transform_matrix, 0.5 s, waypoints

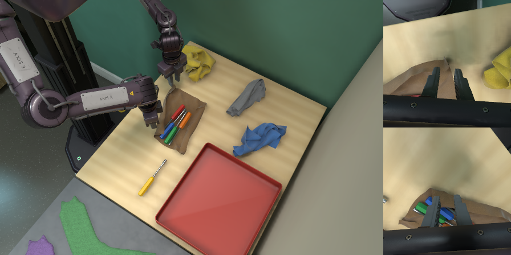R 365 -44 862, 4 5 -100, -73 69 0, 22. L 321 164 851, 7 -3 -100, 25 97 -1, 24. Base. Camera 799 -510 1957, -24 42 -88, 85 53 2
right matrix: -0.685 -0.728 0.041 0.365 -0.726 0.686 0.048 -0.044 -0.063 0.003 -0.998 0.862; gripper: 0.022
left matrix: -0.966 0.248 0.072 0.321 0.247 0.969 -0.031 0.164 -0.077 -0.013 -0.997 0.851; gripper: 0.024
base: 0.000 0.000 0.000

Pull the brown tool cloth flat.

right matrix: -0.542 -0.840 0.031 0.365 -0.838 0.542 0.065 -0.033 -0.072 0.009 -0.997 0.862
left matrix: -0.850 0.523 0.060 0.324 0.520 0.852 -0.057 0.166 -0.081 -0.017 -0.997 0.858
